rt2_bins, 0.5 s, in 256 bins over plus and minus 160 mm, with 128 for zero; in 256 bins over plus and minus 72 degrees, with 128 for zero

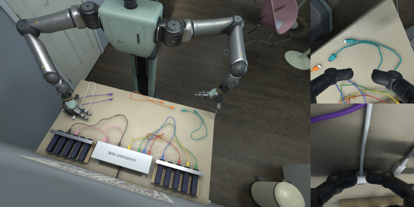R 534 -306 5, 42 12 -90, -16 99 6, 11, tips 0 -16 129, 23 101 131, 0 12 130, -23 103 129. L 256 567 137, 20 -14 -97, 63 78 1, 25, tips 0 22 129, 23 -103 129, 0 -20 131, -23 -103 129. Base. Camera 768 305 966, -46 -8 -89, -26 96 5

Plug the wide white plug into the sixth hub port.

0 128 128 128 128 128 128 255 128 139 121 128 119 135 128 114 117 128 119 135 128 128 128 128 128 128 205 128 128 128 128 128 128 128 128 128 128 128 128 128 128 128
